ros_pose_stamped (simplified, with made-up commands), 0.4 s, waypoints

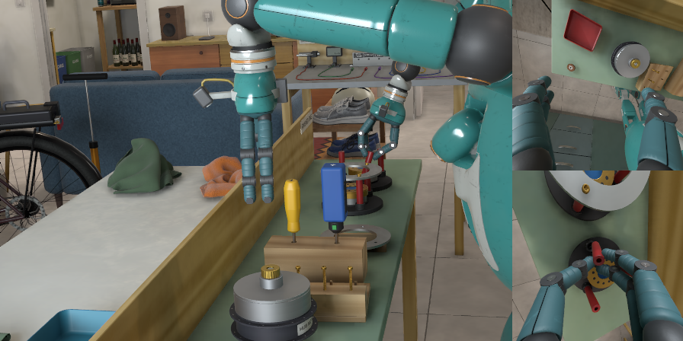R 275 -597 100, 40 8 -91, 89 -26 37, 3, tips 0 -11 145, 12 14 146, -12 4 144. L 477 402 330, -1 0 -100, 0 -100 0, 126, tips 0 75 145, 12 -74 147, -12 -74 147. Base. Camera 385 1495 637, 9 -96 -26, -100 -7 -7
right_pose: {position: {x: 0.2749, y: -0.5965, z: 0.0995}, orientation: {x: 0.772, y: 0.601, z: 0.187, w: 0.091}}
right_gripper: {position: 0.0034}
right_thumb: {thumb_x: 0.0000, thumb_y: -0.0115, thumb_z: 0.1450}
right_index: {index_x: 0.0115, index_y: 0.0136, index_z: 0.1465}
right_middle: {middle_x: -0.0115, middle_y: 0.0045, middle_z: 0.1437}
left_pose: {position: {x: 0.4775, y: 0.4016, z: 0.3302}, orientation: {x: -1.000, y: -0.001, z: 0.003, w: 0.001}}
left_gripper: {position: 0.1261}
left_thumb: {thumb_x: 0.0000, thumb_y: 0.0751, thumb_z: 0.1454}
left_index: {index_x: 0.0115, index_y: -0.0740, index_z: 0.1466}
left_middle: {middle_x: -0.0115, middle_y: -0.0740, middle_z: 0.1466}
base: {forward: 0.0000, left: 0.0000, turn_left: 0.000}

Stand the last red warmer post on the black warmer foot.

right_pose: {position: {x: 0.2733, y: -0.5984, z: 0.0957}, orientation: {x: 0.774, y: 0.601, z: 0.183, w: 0.072}}
right_gripper: {position: 0.0000}
right_thumb: {thumb_x: 0.0000, thumb_y: -0.0040, thumb_z: 0.1421}
right_index: {index_x: 0.0115, index_y: 0.0009, index_z: 0.1416}
right_middle: {middle_x: -0.0115, middle_y: 0.0044, middle_z: 0.1438}
left_pose: {position: {x: 0.4772, y: 0.4019, z: 0.3305}, orientation: {x: -1.000, y: -0.001, z: 0.003, w: 0.001}}
